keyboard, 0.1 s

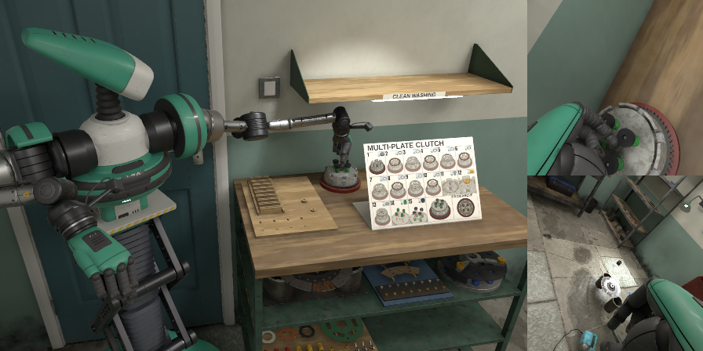R -253 523 566, 10 99 -9, 80 -14 -58, 5, tips 15 32 125, 16 61 126, 7 43 74, -10 40 66, -21 39 59. L 322 688 1504, -8 98 -19, -35 -21 -91, 24, tips 15 -19 124, 14 -72 125, 6 -43 74, -10 -40 66, -22 -39 60. Base. Camera 801, 0 44 90, 100 0 0

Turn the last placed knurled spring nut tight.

L> d4 z2
